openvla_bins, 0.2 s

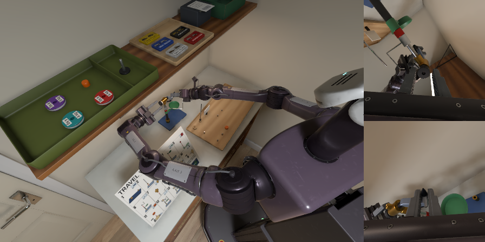R -53 -160 1066, -87 -2 50, 50 -3 87, 12. L -140 -91 1003, 65 -64 41, -61 -76 -21, 31. Base. Camera 988, -5 -58 -81

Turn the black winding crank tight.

128 128 128 128 128 128 1 128 128 128 101 154 112 71 128 128 128
